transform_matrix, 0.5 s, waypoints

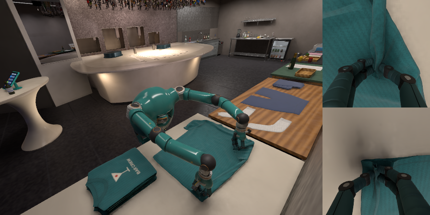R 696 -218 21, -6 0 -100, -100 -4 6, 2, tips 0 -11 145, 12 9 147, -12 9 147. L 666 223 22, 5 1 -100, 89 -45 4, 8, tips 0 14 146, 12 -13 147, -12 -11 147. Base. Camera 948 -631 788, -70 53 -48, 63 77 -6
right matrix: 0.036 -0.998 -0.057 0.696 -0.999 -0.036 -0.002 -0.218 0.000 0.057 -0.998 0.021; gripper: 0.002; thumb: 0.000 -0.011 0.145; index: 0.012 0.009 0.147; middle: -0.012 0.009 0.147
left matrix: 0.450 0.892 0.048 0.666 0.892 -0.451 0.013 0.223 0.033 0.037 -0.999 0.022; gripper: 0.008; thumb: 0.000 0.014 0.146; index: 0.012 -0.013 0.147; middle: -0.012 -0.011 0.147
base: 0.000 0.000 0.000

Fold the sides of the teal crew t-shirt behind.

right matrix: 0.036 -0.998 -0.055 0.696 -0.999 -0.036 -0.001 -0.218 -0.001 0.055 -0.999 0.020; gripper: 0.000; thumb: 0.000 0.004 0.141; index: 0.012 -0.005 0.143; middle: -0.012 -0.005 0.143
left matrix: 0.450 0.892 0.048 0.667 0.892 -0.451 0.013 0.224 0.033 0.037 -0.999 0.022; gripper: 0.000; thumb: 0.000 0.008 0.145; index: 0.012 -0.003 0.146; middle: -0.012 0.001 0.146
